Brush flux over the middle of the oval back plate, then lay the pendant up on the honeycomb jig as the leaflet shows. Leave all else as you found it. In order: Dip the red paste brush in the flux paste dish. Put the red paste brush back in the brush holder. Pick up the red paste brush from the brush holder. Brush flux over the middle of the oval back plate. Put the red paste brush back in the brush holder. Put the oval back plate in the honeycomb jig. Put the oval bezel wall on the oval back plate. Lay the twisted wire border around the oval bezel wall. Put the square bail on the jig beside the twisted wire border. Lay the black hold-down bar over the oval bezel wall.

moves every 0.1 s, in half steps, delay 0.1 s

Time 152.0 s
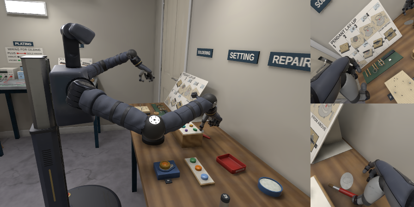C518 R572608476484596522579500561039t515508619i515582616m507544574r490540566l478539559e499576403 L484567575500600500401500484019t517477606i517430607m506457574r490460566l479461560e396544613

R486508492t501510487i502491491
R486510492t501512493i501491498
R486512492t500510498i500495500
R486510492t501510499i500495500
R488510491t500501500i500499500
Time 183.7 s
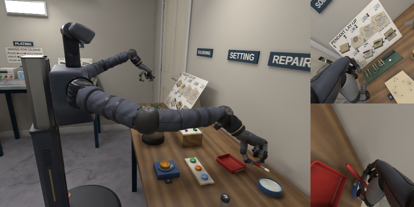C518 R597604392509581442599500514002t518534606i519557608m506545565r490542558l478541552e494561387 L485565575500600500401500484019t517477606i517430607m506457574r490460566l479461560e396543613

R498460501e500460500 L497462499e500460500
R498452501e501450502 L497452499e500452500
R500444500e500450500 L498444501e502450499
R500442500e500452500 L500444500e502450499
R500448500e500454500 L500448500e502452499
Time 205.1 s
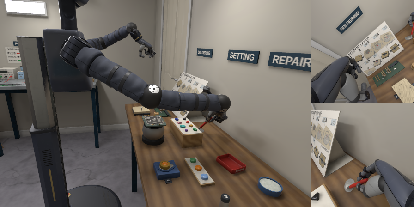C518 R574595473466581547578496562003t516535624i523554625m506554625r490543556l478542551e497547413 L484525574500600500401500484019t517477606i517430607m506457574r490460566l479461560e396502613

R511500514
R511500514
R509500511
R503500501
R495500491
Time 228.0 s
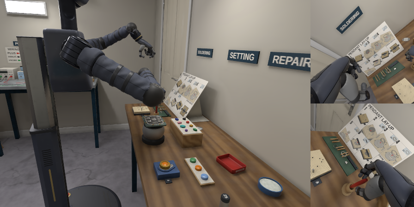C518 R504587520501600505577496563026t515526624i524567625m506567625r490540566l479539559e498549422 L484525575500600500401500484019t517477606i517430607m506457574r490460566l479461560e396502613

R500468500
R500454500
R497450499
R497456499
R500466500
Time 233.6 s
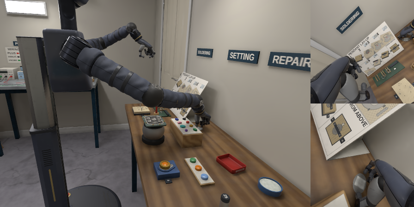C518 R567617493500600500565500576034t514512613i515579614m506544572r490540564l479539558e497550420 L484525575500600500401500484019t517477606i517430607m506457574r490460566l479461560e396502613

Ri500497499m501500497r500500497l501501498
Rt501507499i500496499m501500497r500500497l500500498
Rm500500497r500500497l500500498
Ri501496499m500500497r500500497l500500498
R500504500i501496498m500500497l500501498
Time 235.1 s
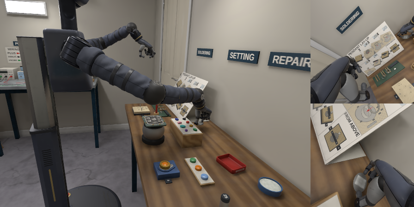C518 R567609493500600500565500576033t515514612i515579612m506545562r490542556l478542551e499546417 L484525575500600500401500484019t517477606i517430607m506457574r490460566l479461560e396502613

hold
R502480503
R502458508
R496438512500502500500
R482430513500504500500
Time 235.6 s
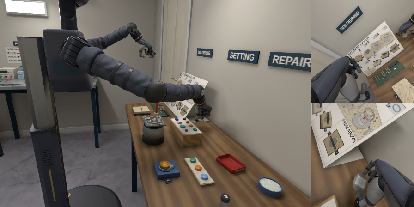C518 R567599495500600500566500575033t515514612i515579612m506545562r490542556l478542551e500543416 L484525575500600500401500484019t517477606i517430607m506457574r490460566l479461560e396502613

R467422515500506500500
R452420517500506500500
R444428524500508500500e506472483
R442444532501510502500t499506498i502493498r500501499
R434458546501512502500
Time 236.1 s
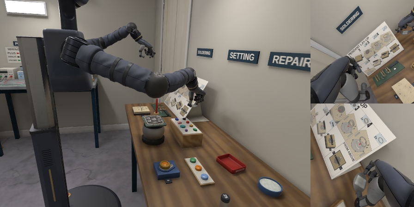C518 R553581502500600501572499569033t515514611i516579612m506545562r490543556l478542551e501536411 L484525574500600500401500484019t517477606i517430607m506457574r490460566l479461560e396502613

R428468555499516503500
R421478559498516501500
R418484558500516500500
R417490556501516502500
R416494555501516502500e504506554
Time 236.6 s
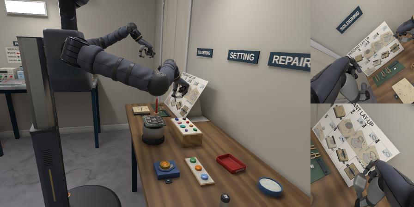C518 R530576518500600501582499557033t514514611i516579612m506545562r490543556l478542551e502538421 L484525575500600500401500484019t517477606i517430607m506457574r490460566l479461560e396502613

R417496556500516500500e503506563
R418498558500518500500e498510571
R416506559501518502500e492516577
R418514558501516502500e487518580
R421528552498514501500
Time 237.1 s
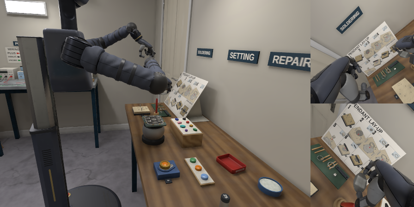C518 R507577533500600502590499543033t514514611i516579612m506545562r490543556l478542551e501541440 L484525575500600500401500484019t517477606i517430607m506457574r490460566l479461560e396502613

R425542547498514501500
R429552545500514500500
R432556545500512500500
R434562546501512502500
R436564545500512500500e456532559
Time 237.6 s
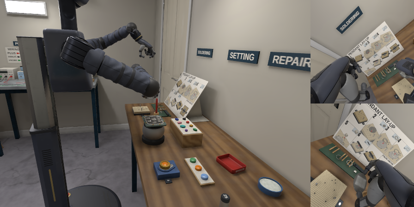C518 R488593546499600502595500531033t514514611i516579612m506545562r490543556l478542551e491551459 L484525575500600500401500484019t517477606i517430607m506457574r490460566l479461560e396502613

R440562540500512500500e458524555
R447558536502512499500e467508550
R460548526502508499500t502507499i500494498e475502536
R474532515501504502500
R487518505
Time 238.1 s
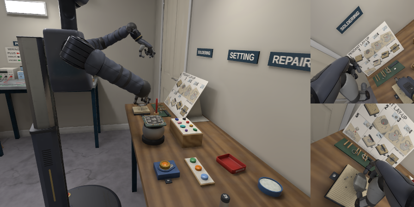C518 R477605554499600502597500524033t515514611i516579612m506545562r490543556l478542551e482555470 L484525575500600500401500484019t517477606i517430607m506457574r490460566l479461560e396502613

R497504499500500500500
hold
hold
R498510501
R498520501
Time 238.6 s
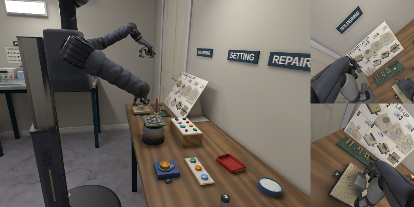C518 R477607554499600502597500524033t515514611i515579612m506545562r490543556l478542551e482556471 L484525575500600500401500484019t517477606i517430607m506457574r490460566l479461560e396502613

R497522499499500498500
R499516498
R500512500t499507499
R500510500
R500506500
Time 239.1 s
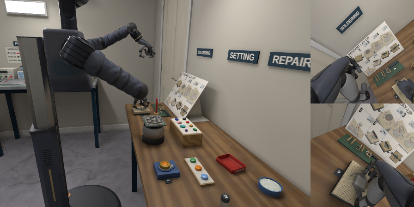C518 R476611554500600502597500524033t515514611i515579612m506545562r490543556l478542551e480557471 L484525575500600500401500484019t517477606i517430607m506457574r490460566l479461560e396502613

Rt500505499i501495499
Rt500502500i500498500
R500500500t500499501i500501501
R500498500t500499502i500502503
R500496500
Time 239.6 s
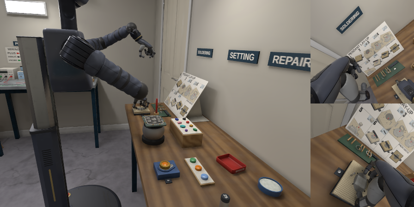C518 R476611554500600502597500524034t514514612i515580613m506545562r490543556l478542551e480557471 L484525575500600500401500484019t517477606i517430607m506457574r490460566l479461560e396502613

Rt500499502i500501502
Rt501499502
hold
Rt500499501
hold
R499502498
hold
R500500500t501498500
R500484500
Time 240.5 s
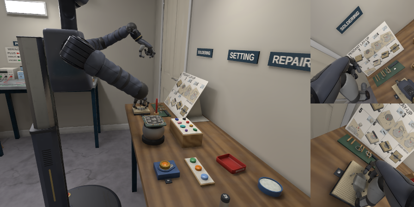C518 R476611554500600502597500524035t515513614i515581615m506545562r490543556l478542551e480557471 L484525575500600500401500484019t517477606i517430607m506457574r490460566l479461560e396502613

R504468502500498500500t501501496i500499494m500499512r500497511l501497509
R526466517501494495500t501511493i501491493e516474507
R550474533503488489500t501511493i501491494r500499508e516468511
R570484551505482485500t499500500i500501501m500500502l500500501e513468513
R584492559506478483500t500500499i500497500e506472515
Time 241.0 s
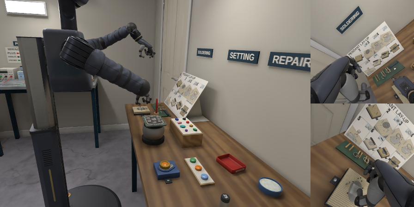C518 R487604561507600504594492532023t516520608i516573609m506544574r490540566l479539560e483551473 L484525575500600500401500484019t517477606i517430607m506457574r490460566l479461560e396502613

R584500559506478483500t501502499e500478516
R576506553505480485500t501500498i500500498e496484516
R556508539504484488500t500501499i500498499e495492515
R539506526504490491500t500502499i501496499r500500499e495494508
R519504512504494495500t500502500i500498500r499500500
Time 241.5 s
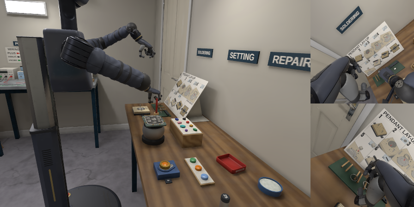C518 R505605574518598509586480546021t516521606i517570608m506543574r490540566l479539559e482546478 L484525575500600500401500484019t517477606i517430607m506457574r490460566l479461560e396502613

R505500504t500502500i500499500
Rt501501500i500502500
Ri500501500
R500504500500502500500r501500500
R501514506495510499500
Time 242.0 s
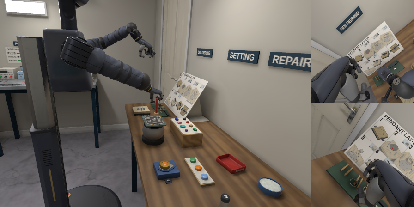C518 R506606574518598509586479546019t517523606i517570608m506543574r490540566l479539559e482547478 L484525575500600500401500484019t517477606i517430607m506457574r490460566l479461560e396502613

R502524511489518497500
R500524512488518496500
R500514507
hold
hold
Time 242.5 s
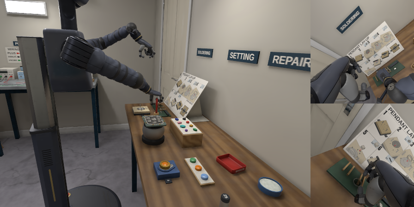C518 R506610576521598501590480539019t517523606i517570608m506543574r491540566l479539559e474547487 L484525575500600500401500484019t517477606i517430607m506457574r490460566l479461560e396502613

hold
hold
R498504501504492502500
R501508502508486505500
R504510500508486505500
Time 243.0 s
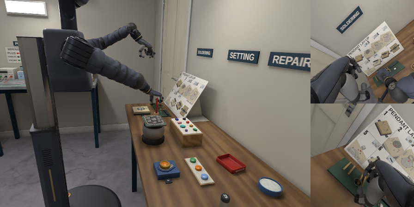C518 R506611576519598505588480543019t517523606i517570608m506543574r491540566l479539559e476548484 L484525575500600500401500484019t517477606i517430607m506457574r490460566l479461560e396502613

R504512500506488506500
R503514501
R500514504
R500514504
R503514501
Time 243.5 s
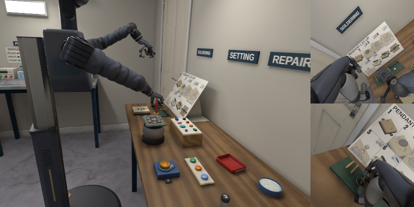C518 R507615577516598508586482547019t517523606i517570608m506543574r491540566l479539559e476550483 L484525575500600500401500484019t517477606i517430607m506457574r490460566l479461560e396502613

R503510498
hold
hold
Rt500504500i500496500
Rt500505500i500495500
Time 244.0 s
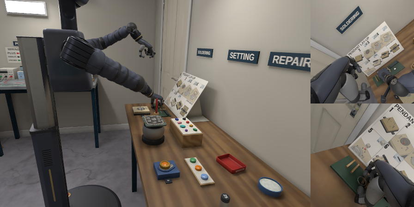C518 R507616577516598508586482547018t517524606i517569608m506543574r491540566l479539559e475550483 L484525575500600500401500484019t517477606i517430607m506457574r490460566l479461560e396502613

Ri501495500
Ri501495500
Rt500502500i500495500
Rt500502500i500495500
Ri500499500
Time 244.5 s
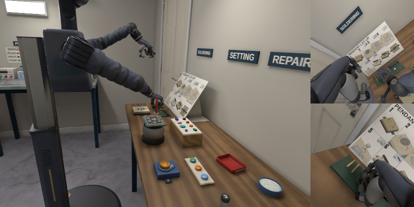C518 R507616577516598508586482547009t517529606i518562608m507543574r491540566l479539559e475550483 L484525575500600500401500484019t517477606i517430607m506457574r490460566l479461560e396502613

Rt500500499i500498498
R500500500t501502499i501496498m500500497r500500497l500500498
R497492499
R497484499t500503499m500500497r500500497l501500497
R499480498i501495498m500500497r500500497
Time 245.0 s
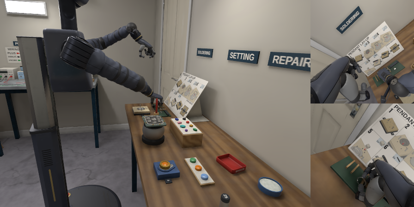C518 R507614577517598508586481547008t518529607i518562608m507543571r491540563l479539557e476550482 L484525575500600500401500484019t517477606i517430607m506457574r490460566l479461560e396502613

R497476499m500500497l501501498
R498472501m500500497r499500497l500500498
R500472500e514484496
R502482499m500500497r500501498l500501498e511486498
hold
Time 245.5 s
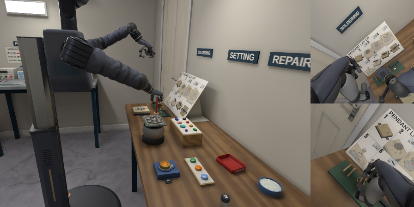C518 R507608577516598508586481547008t518530607i518562608m507543566r490540559l479540554e479547481 L484525575500600500401500484019t517477606i517430607m506457574r490460566l479461560e396502613

hold
Rm500501499r499501499l500501499
R496498498
R484496489500500504500
R471492478499502510500
R454490462497504514500
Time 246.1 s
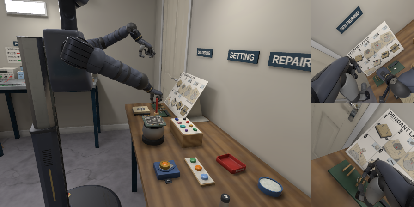C518 R504607575514599508587484547009t518530607i518562608m507544564r490542558l478541552e481547479 L484525575500600500401500484019t517477606i517430607m506457574r490460566l479461560e396502613

R439488452497504518500
R431488446498504520500e524510458
R428494443497504523500e520510460
R432500445495506524500
R440504450496506521500
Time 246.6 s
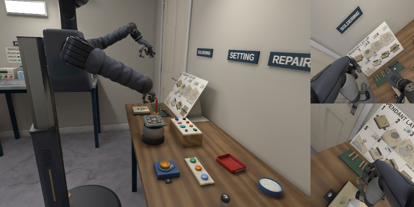C518 R486604561497600506590500543009t518530607i518562608m507544564r490542558l478541552e487551468 L484525575500600500401500484019t517477606i517430607m506457574r490460566l479461560e396502613

R452506463498502515500
R465508477497502511500
R480506491
hold
hold
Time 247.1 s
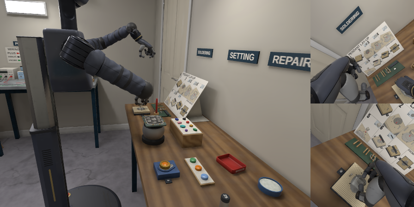C518 R476606554487599505591510541009t518530607i518562608m507544564r490542558l478541552e486555464 L484525575500600500401500484019t517477606i517430607m506457574r490460566l479461560e396502613

hold
R499510498
R499520498
R502522499
R500518500
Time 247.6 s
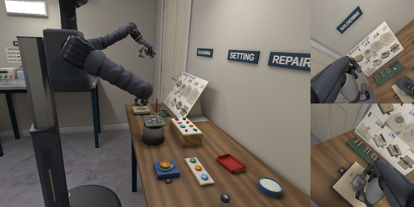C518 R476609554487599504591511541009t518530607i518562608m507544564r490542558l478541552e485556464 L484525575500600500401500484019t517477606i517430607m506457574r490460566l479461560e396502613

R500514500
R500510500e503498501
hold
Ri500496499
R499502498t500501500i500499500
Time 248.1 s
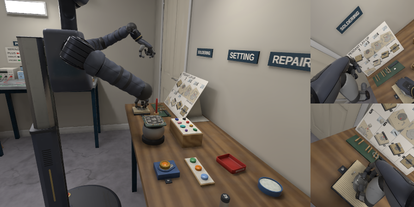C518 R476611554487599504591510541009t518530607i518562608m507544564r490542558l478541552e486556464 L484525575500600500401500484019t517477606i517430607m506457574r490460566l479461560e396502613

Rt500499500i500501500
Rt500497500i500502499
R500500500t500496500i500503499
Rt500495500i500505500
Rt499498500i499504500m500499505r500499504l500499503
